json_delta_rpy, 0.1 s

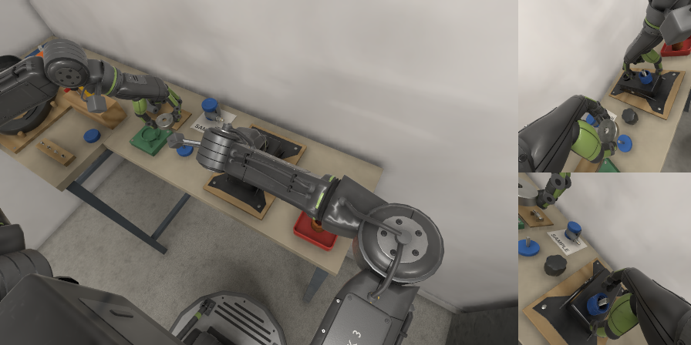R 481 93 100, 1 0 -100, 97 25 1, 62, tips 15 8 124, 24 85 126, 7 85 125, -10 41 64, -21 39 59. L 455 294 177, -1 0 -100, -86 51 0, 37, tips 15 -19 124, 24 -71 126, 6 -71 125, -11 -43 56, -22 -42 51. Base. Camera 200 -170 664, 41 32 -85, 50 -86 -8

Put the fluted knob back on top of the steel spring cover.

{"right": {"position": {"x": -0.9, "y": -4.2, "z": 14.5}, "rotation": {"roll": -0.1, "pitch": 0.0, "yaw": 0.3}, "grip": 0.65, "ring": {"ring_x": 0.0, "ring_y": -0.4, "ring_z": 1.0}, "little": {"little_x": -0.1, "little_y": -0.1, "little_z": 1.0}}, "left": {"grip": 0.23}}
